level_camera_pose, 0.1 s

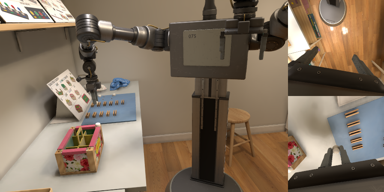R -321 423 1136, 0 100 1, 3 -1 100, 24. L 323 137 707, 0 100 0, 91 0 -41, 110. Base. Camera 576, -3 34 94, 100 8 0
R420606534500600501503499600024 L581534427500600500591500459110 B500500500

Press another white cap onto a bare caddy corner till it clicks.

R416603520500600500503500600000
